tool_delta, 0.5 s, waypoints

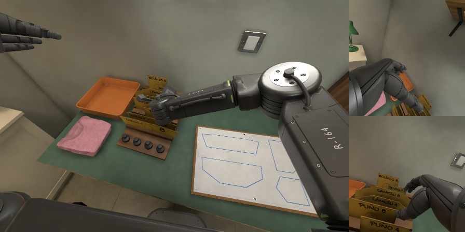R -49 427 439, -29 83 48, 47 -31 83, 52, tips 13 6 105, 20 69 106, 5 72 105, -9 34 56, -18 32 50. L -269 123 318, 55 46 69, 81 -11 -58, 81, tips 13 10 103, 18 -89 104, 3 -89 105, -11 -90 102, -24 -88 86. Base. Camera 1471, 0 79 62, 100 0 0

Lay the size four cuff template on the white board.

R485490527500500500464t500518500i500485500m500481500r500500500l500500500 L500500500500500500500 B500500500
